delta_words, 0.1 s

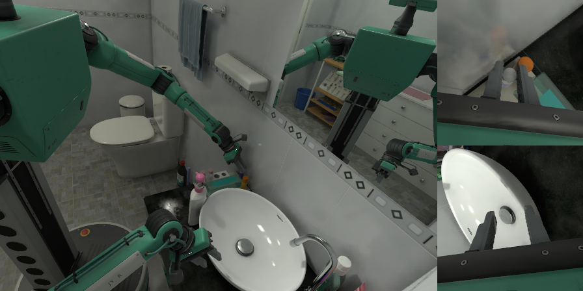R 61 669 342, 62 78 7, -77 62 -14, 40. L 217 749 839, 64 73 -24, -34 -1 -94, 20. Base. Camera 852, 8 60 80, 99 -13 0

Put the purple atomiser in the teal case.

R right 0 L left 3 up 33 away 4 tipaway 0 close 4 B500500500
